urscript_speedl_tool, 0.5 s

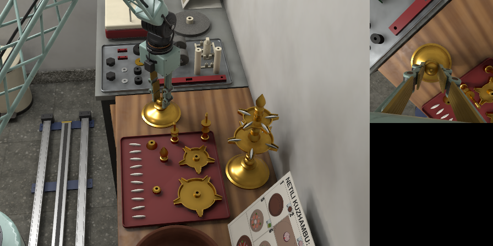R -67 1200 1228, 0 100 0, 75 0 -67, 38. Camera 1283, 1 74 68, 100 -2 0

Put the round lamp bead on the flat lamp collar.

speedl(in_tool([0.001, 0.000, 0.006, 0.00, 0.00, 0.00]), a=5)
rq_move(180)
